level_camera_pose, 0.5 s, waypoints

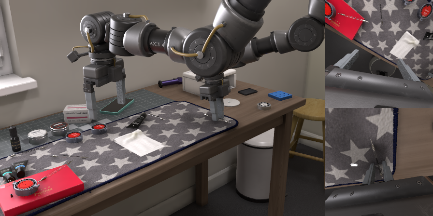R 176 527 1242, 11 99 -11, 71 0 70, 22. L -157 364 946, 0 100 0, 50 0 86, 110. Camera 546, -1 37 93, 100 4 0
R544632560511599489571500570022 L461591486500600500550500586110

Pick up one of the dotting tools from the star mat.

R544632560511599488571501570003
